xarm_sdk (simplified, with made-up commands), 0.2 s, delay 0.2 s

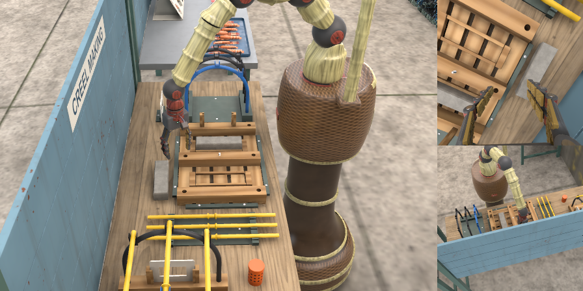R 623 183 128, 0 -1 -100, 87 49 -1, 82. Base. Camera 532 1703 1324, -4 -79 -61, -100 4 1
arm.set_servo_cartesian([623.4, 182.7, 127.6, -179.7, 0.2, 119.0])
arm.set_gripper_position(527)
base.move(0.0, 0.0, 0.0)

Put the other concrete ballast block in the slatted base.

arm.set_servo_cartesian([677.0, 229.6, 126.7, -180.1, 0.1, 100.9])
